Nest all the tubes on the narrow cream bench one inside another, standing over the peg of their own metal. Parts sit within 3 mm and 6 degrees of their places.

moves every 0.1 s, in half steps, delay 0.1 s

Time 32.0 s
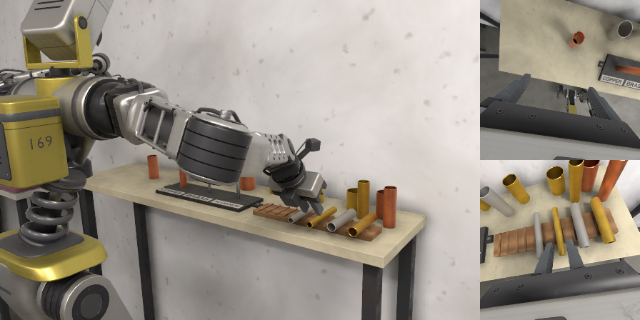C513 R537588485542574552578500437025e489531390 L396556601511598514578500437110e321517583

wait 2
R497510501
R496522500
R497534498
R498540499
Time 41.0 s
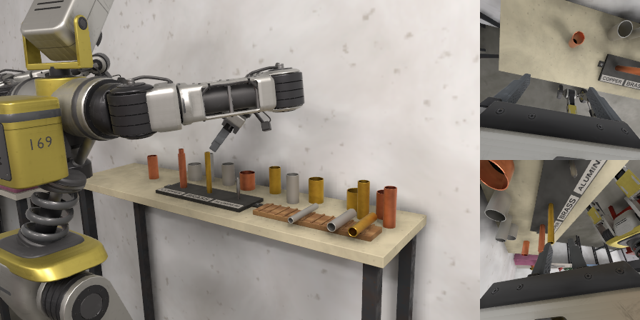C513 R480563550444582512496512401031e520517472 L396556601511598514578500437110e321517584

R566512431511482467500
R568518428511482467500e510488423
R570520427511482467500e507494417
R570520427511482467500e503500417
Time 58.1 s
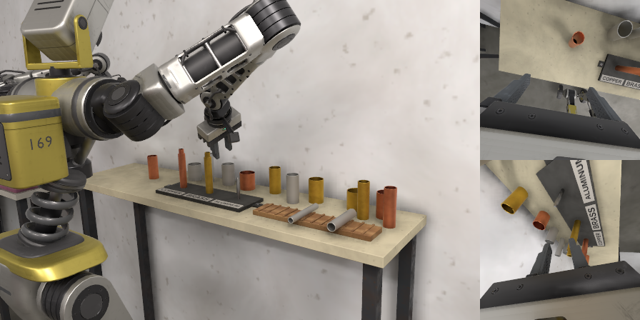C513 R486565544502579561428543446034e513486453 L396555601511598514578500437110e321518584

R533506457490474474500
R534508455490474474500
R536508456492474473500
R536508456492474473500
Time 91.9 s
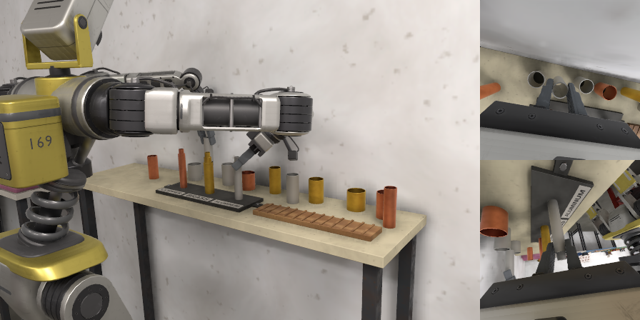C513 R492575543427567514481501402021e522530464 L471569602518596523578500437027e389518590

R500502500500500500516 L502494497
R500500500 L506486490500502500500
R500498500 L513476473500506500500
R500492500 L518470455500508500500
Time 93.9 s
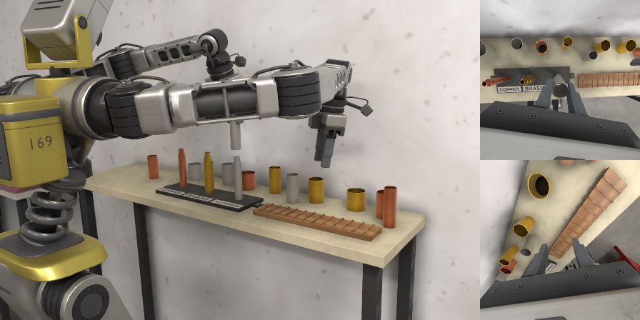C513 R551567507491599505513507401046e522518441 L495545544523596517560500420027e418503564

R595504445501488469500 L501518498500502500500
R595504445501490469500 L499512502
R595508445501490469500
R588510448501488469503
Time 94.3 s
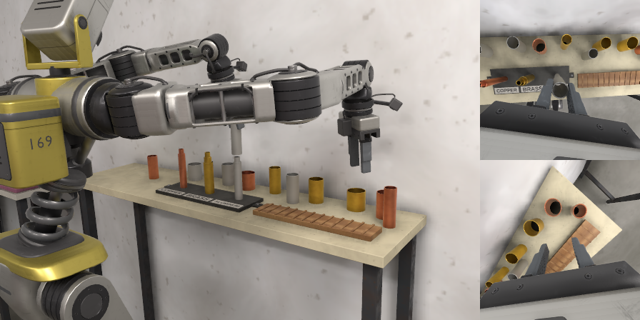C513 R572568495513599507522503403046e521519434 L495548544523596517559500419027e418505565

R568514460501490473500
R547518473500494479500
R523518488500496488500
R506514497
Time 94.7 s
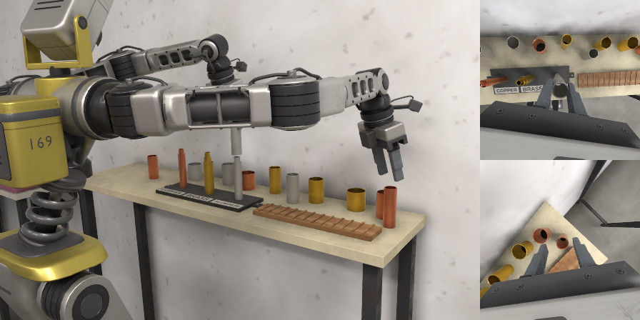C513 R583572488528596508528500404049e519521430 L495548544523596517559500419027e418505565

R500508500501500498500
R499502502
hold
hold
hold
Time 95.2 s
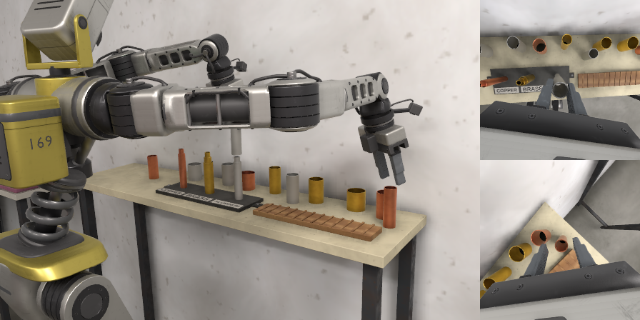C513 R583573488528596508528500404049e519521430 L495548544523596517559500419027e418505565

R500510500 L501508498
R500522500 L502518497
R499536497 L502526497
R499542497 L501528498
R500534500 L500528500
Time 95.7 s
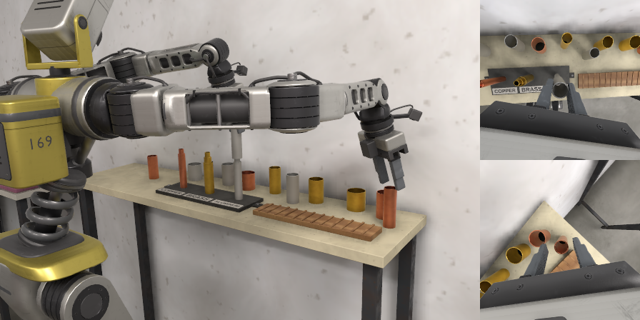C513 R583578488528596508528500404049e519523429 L495552543523596517559500419027e418507565

R500520500500500500460 L499530502
R500508500500500500460 L500532500
R500502500500500500460 L500538500
L500550500
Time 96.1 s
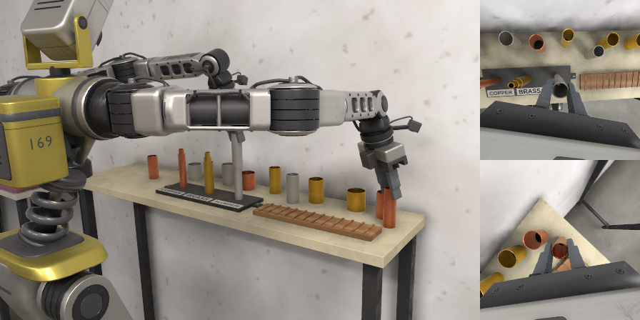C513 R583582488528596508528500404028e519523430 L495558543523596517559500419027e418511566

L500558500
L499562502
R500500500 L500560500
R500490500 L500554500
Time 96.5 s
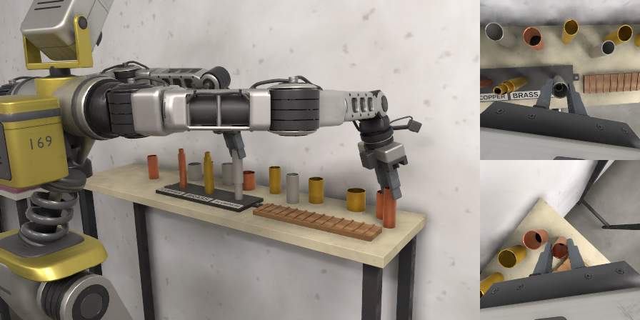C513 R583582488528596508528500404028e519523430 L495571543523596517559500419027e419517567

R500474500 L498544499
R500452500 L500528500
R500438500 L499516502
R500446500 L500506500
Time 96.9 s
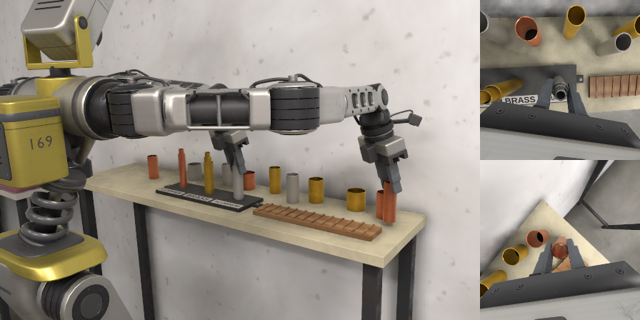C513 R583575488528596508528500404028e519522429 L495580543523596517559500419027e419520567

R500462500e499484502
R500482500 L500502500
hold
hold
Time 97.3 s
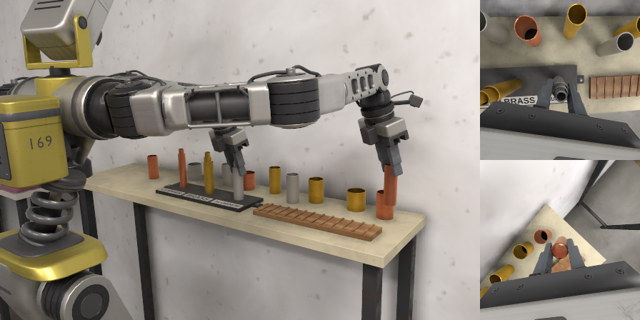C513 R582568488528596508528500404028e519520430 L495580543523596517559500419027e419520567

hold
L500502500500500500517
hold
hold
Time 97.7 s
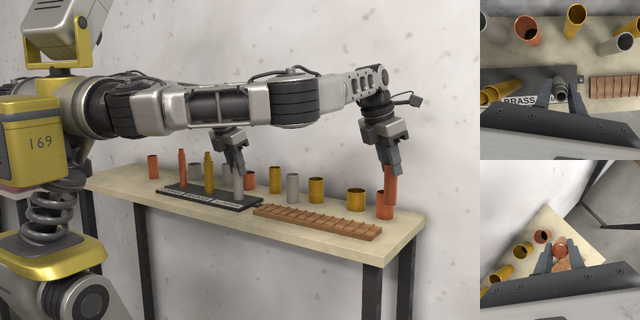C513 R583569488528596508528500404028e519520430 L495580543523596517559500419044e419521567

L500500500
R500496500
R499484502 L500496500
R495468504500498500500 L500492500
R479446513500494500500 L500482500
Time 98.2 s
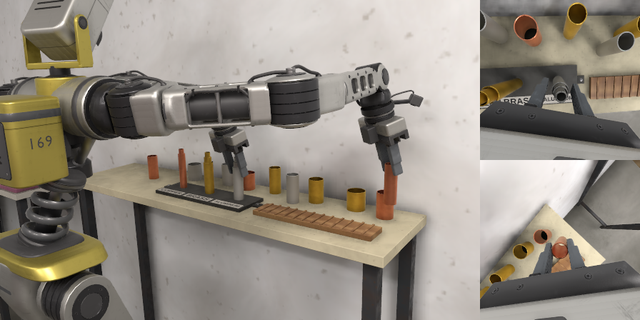C513 R582566488528596508528500404028e519519430 L495580543523596517559500419044e419520567

R460432526500492500500 L497468501
R440434542500490500500 L491442509497496501500
R425448552500490500500 L481424517496494503503
R417464559500492500500 L465422533495492504500
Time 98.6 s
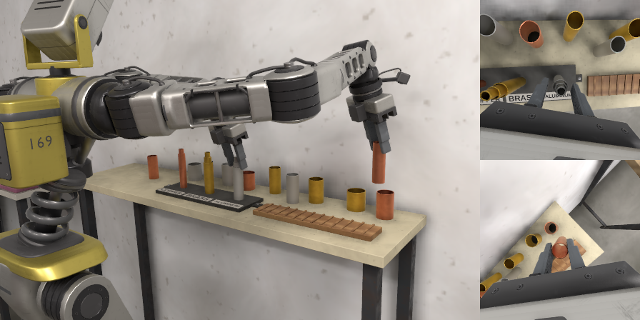C513 R573553495528596510534500406028e519516431 L494570545523596517561500420044e417514569

R412476559500492500500 L450432548495492504500
R411486561499492502500 L437452564495492504500
R410490562499492502500e505484528 L429474570497492505500
R410494562502492501500e505482532 L427492574497492505500
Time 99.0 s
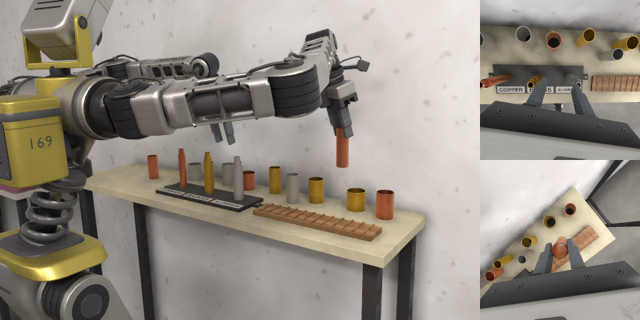C513 R554549508527596511540500408028e520514436 L482558556519597515565499424047e405509579

R411492561502492501500 L426504576497492505503
R410492560499492502500 L426512576495494504500
R410492562500492500500 L427516574495494504500
R410494562500492500500 L427520574498494503500
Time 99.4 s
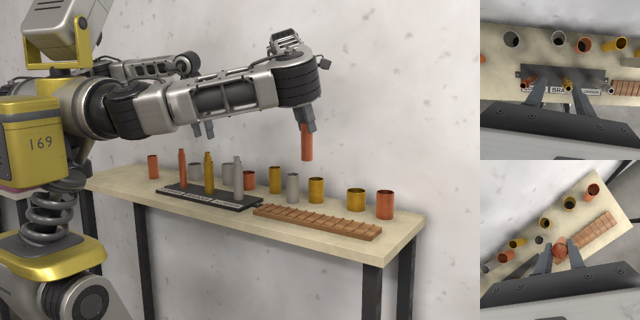C513 R535547521526596513545500411028e522511446 L467559572515598513569499427050e388511589

R411494561500492500500 L426522571498494503500
R411492561500492500500e494474568 L428522572498494503500
R410492560502492501500 L427522574498494503503
R410492560502492501500 L427522574498494503500
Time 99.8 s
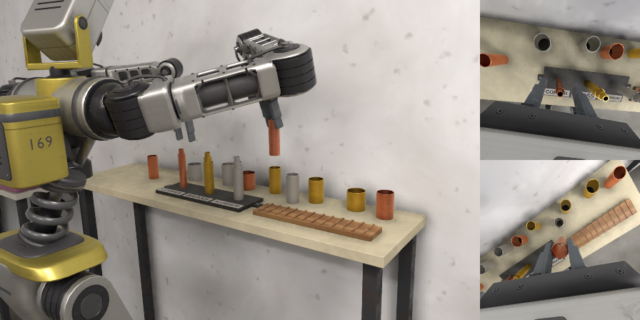C513 R515546535526596514550500414028e521506461 L451563588513598512572499431050e371515594

R410492562500492500500 L428522572495494504500
R410492562500492500500 L427522574495494504500
R411494561500492500500 L427522574498494503503
R411492561500494500500e461478579 L428524572498494503500
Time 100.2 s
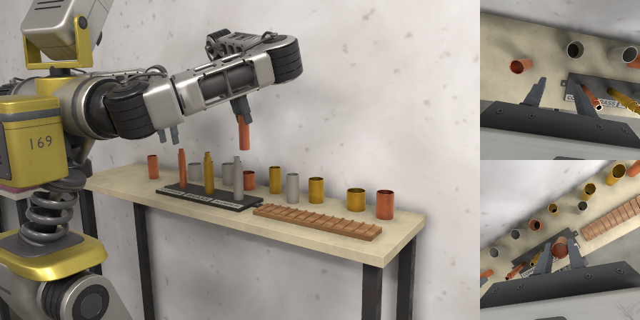C513 R498544547525596516555500416028e517503474 L437567602510599510575499433053e360518595

R411492561502494501500 L433526568498494503500
R411492561502492501500 L445530554498496503500
R411492561500492500500 L462530536499496502500
R411494561500492500500 L482522520
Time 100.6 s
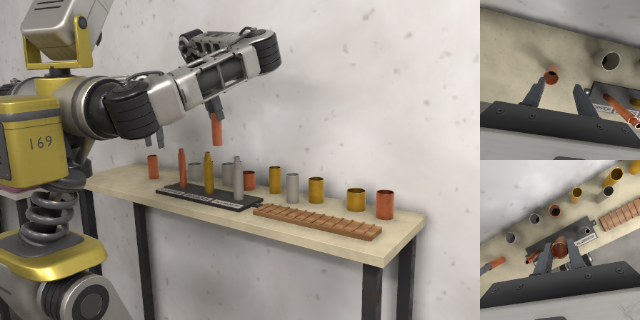C513 R477543561524596517559500420028e504498496 L422574617507599508577500437054e348522594

R411494561500492500500 L493516508
R415498558502492501500
R423504551502492501500
R448514535502494501500
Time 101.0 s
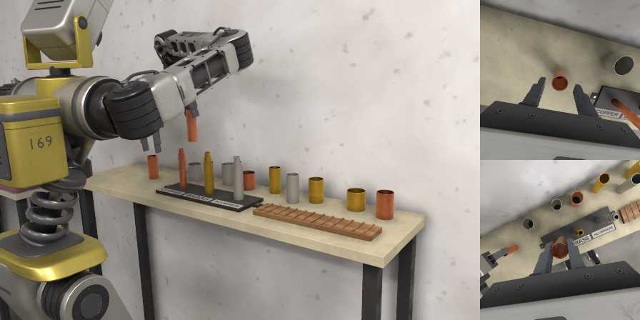C513 R458542574523596518564500423028e489498510 L420577619507599508578500437054e347522594

R473522519500496500500
R491520509
R496514503
R500508500
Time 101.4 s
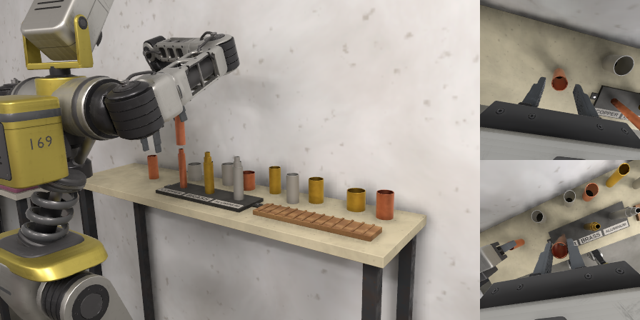C513 R452546578522596519566500425028e486500513 L421577619507599508578500437054e347522594

R501502498
hold
hold
hold
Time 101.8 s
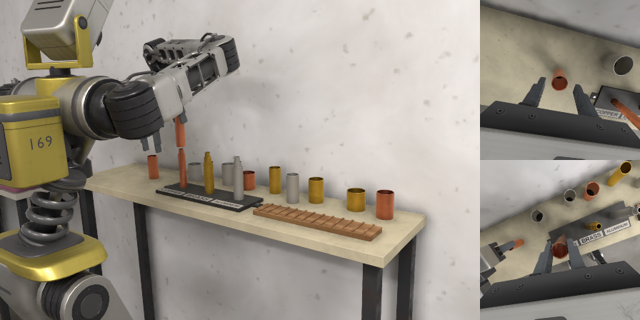C513 R452547578522596519566500425028e486500513 L421577619507599508578500437054e347522594

R499508497
R499518497503500499500
R501526498
R501528498
R500530500
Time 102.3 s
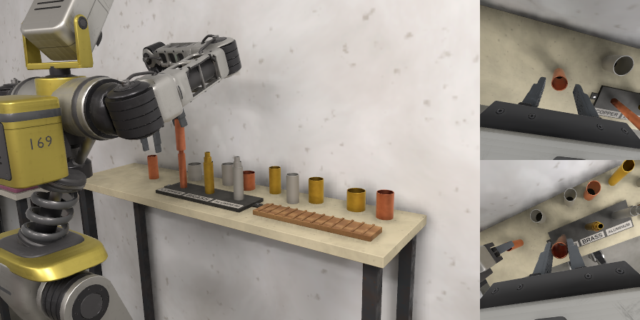C513 R452551578522595520566500425028e488502513 L421577619507599508578500437054e347522594

R498528499
R498532499
R500538500
R500550500
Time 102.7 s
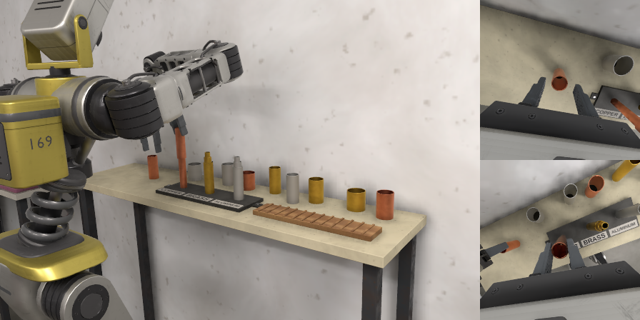C513 R452558578522595520566500425028e488506513 L421577619507599508578500437054e347522594

R500558500
R499562502
R497560501
R498554499
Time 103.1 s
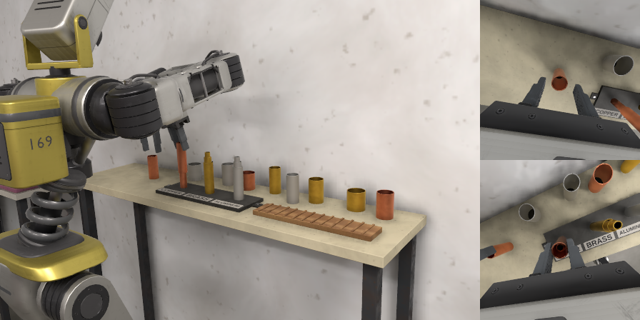C513 R452571578522595520566500425028e489512515 L421577619507599508578500437054e347522594

R500544500
R500530500
R500518500
hold
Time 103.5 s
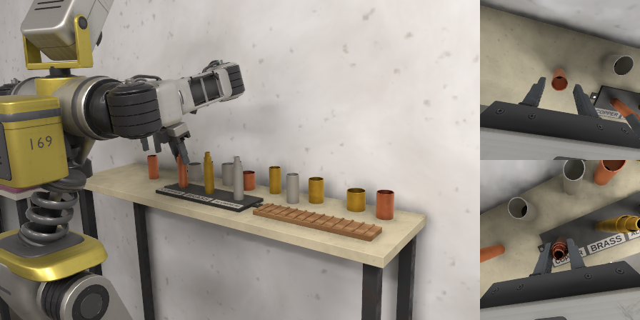C513 R452580578522595520566500425028e489516515 L421577619507599508578500437054e347522594

hold
hold
R500500500
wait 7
R500500500500500500516
hold
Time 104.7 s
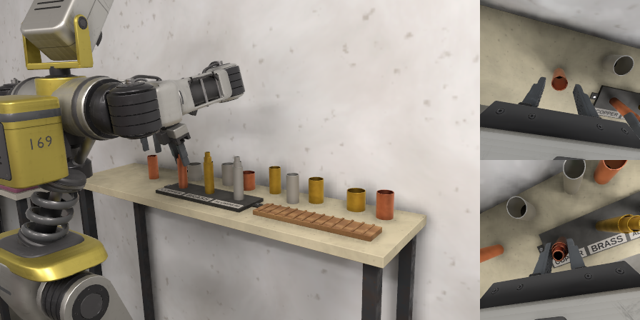C513 R452580578522595520566500425029e489516515 L421577619507599508578500437054e347522594

hold
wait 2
R500498500
R500494500
R500482500
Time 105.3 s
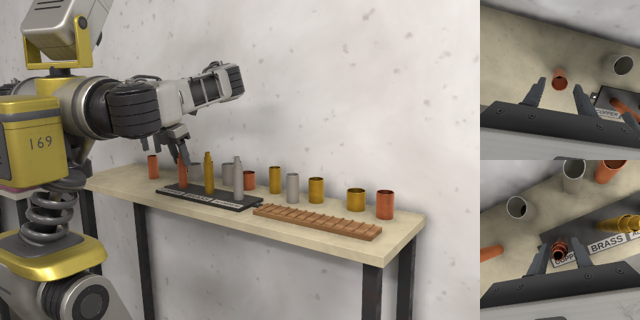C513 R452579578522595520566500425044e489516515 L421577619507599508578500437054e347522594

R504466497499498502500
R516440493496496503500
R532424483495496504503
R555430471495494504500
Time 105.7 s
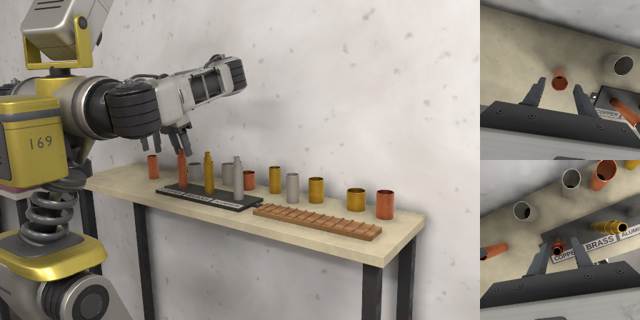C513 R455567576520596519567500426047e492510512 L420577619507599508578500437054e347522594

R577448460494494506500
R591470456494494506500
R596488455494494503503
R597502453494494503500
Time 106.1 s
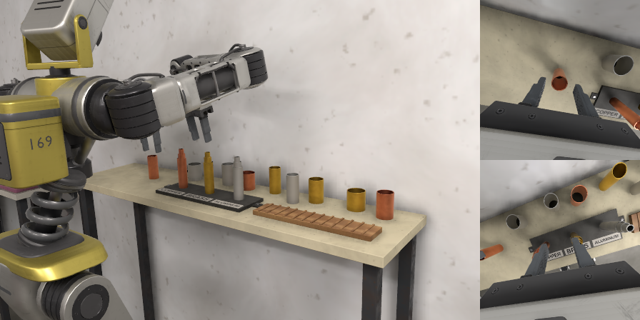C513 R474560567516597516571500429050e505508499 L421577619507599508578500437054e347522594

R597510453495496504500
R597514453495496504500
R597516453496496503500
R597516453496496503500
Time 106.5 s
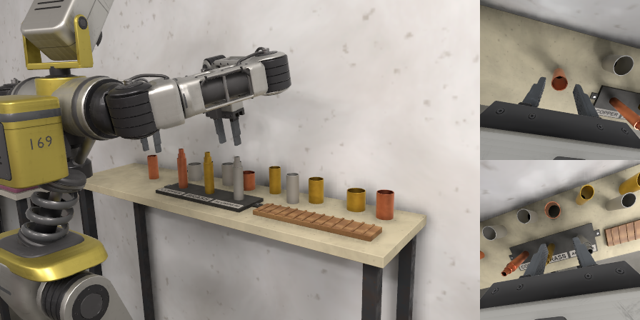C513 R495562557512598514573500432050e516511483 L421577619507599508578500437054e347522594

R597518453496496503503
R596518455496496503500
R596520455495496504500
R594524454494496503500
